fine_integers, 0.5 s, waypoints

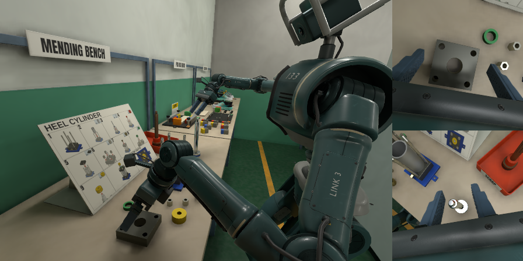R 475 -230 239, 45 47 -76, 72 -69 0, 46. L 488 299 69, 50 -1 -87, 0 -100 0, 107. Base. Camera 255 674 430, 22 -93 -30, -97 -24 5
47528,-22980,23861,-24945,-10726,-9304,4556,48822,29850,6860,30312,-58,8065,10730,0,0,0

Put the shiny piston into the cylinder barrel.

45880,-22153,23861,-24936,-10747,-9193,4556,48723,29791,6898,30279,-117,8188,10730,-48,15,-2
